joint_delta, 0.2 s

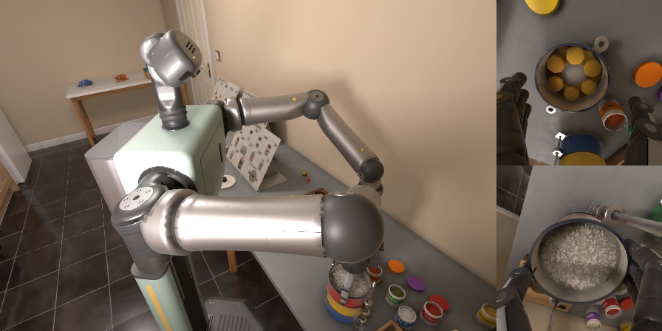R joints 104 13 -125 96 -57 10 105, 517 -63 923, 0 0 -100, 39 92 0, 115, tips 0 -67 145, 23 62 147, 0 66 147, -23 62 147. L joints 95 18 -125 79 -57 11 -53, 590 146 873, 1 0 -100, 90 -43 1, 126, tips 0 76 145, 23 -74 146, 0 -74 147, -23 -74 147. Torso joints 798. Base. Camera 336 -572 1665, -16 82 -55, 99 14 -7

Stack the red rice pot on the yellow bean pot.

R498499499498500500500501t500499500i500501500m500501500r500501500 L500500500500500501500500t500501500i500500500m500500500r500500500 B500500500
